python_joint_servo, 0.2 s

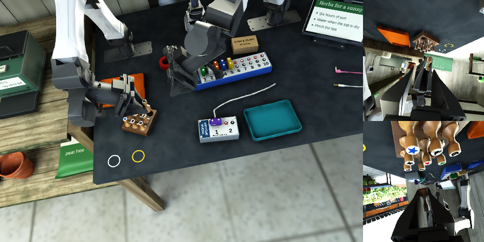R joints -9 22 92 75 33 -102, 418 -235 104, 4 84 -54, -100 4 -2, 21. L joints 44 30 76 27 53 -29, 394 -135 146, 1 -84 -54, 100 1 0, 45. Camera 847 -101 743, -49 -4 -87, 15 98 -13
right.servo_j([-0.156, 0.383, 1.604, 1.316, 0.577, -1.782])
right.gripper.move(0.021)
left.servo_j([0.760, 0.520, 1.328, 0.464, 0.923, -0.509])
left.gripper.move(0.045)

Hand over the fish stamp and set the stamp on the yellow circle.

right.servo_j([-0.173, 0.374, 1.595, 1.181, 0.607, -1.591])
right.gripper.move(0.011)
left.servo_j([0.751, 0.504, 1.353, 0.463, 0.913, -0.519])
left.gripper.move(0.044)
